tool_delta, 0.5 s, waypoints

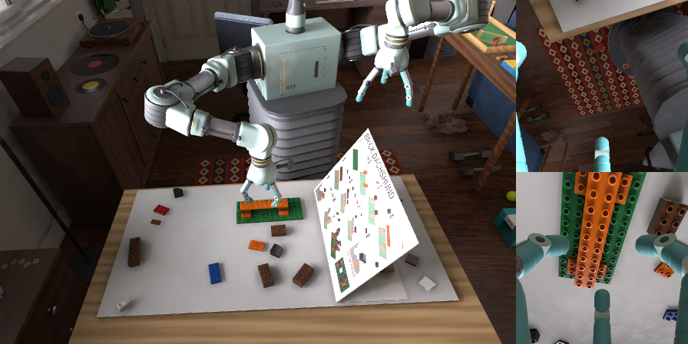R -25 805 743, 0 100 0, -27 0 -96, 71, tips 0 -43 146, 38 22 146, -38 22 146. L 358 553 923, 0 100 0, -96 0 -26, 142, tips 0 82 147, 71 -41 147, -71 -41 147. Base. Camera 906, -4 68 73, 100 5 0

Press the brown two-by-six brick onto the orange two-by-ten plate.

R447533503501499589502t500498501i501500501m499500500 L500500500500500500500 B500500500
